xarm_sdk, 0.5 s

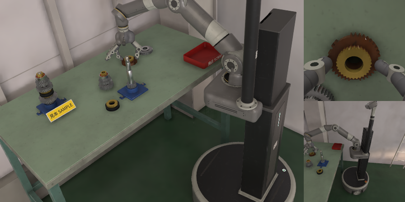R 752 3 40, 0 0 -100, 84 55 0, 69, tips 0 -48 176, 30 125 157, 0 44 178, -30 124 157. Base. Camera -527 1307 1094, 52 -59 -61, -80 -59 -11
arm.set_servo_cartesian([752.2, 2.7, 40.1, 180.0, 0.0, 123.3])
arm.set_gripper_position(386)
arm.move_thumb(0.0, -48.3, 176.0)
arm.move_index(30.3, 124.7, 156.9)
arm.move_middle(0.0, 44.1, 178.5)
arm.move_ring(-30.3, 124.3, 157.4)
base.move(0.0, 0.0, 0.0)

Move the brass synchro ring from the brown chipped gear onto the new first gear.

arm.set_servo_cartesian([752.2, 2.7, 40.2, 180.0, 0.0, 123.3])
arm.set_gripper_position(290)
arm.move_thumb(0.0, -40.0, 176.0)
arm.move_index(30.3, 124.7, 155.9)
arm.move_middle(0.0, 34.7, 178.1)
arm.move_ring(-30.3, 124.2, 156.8)
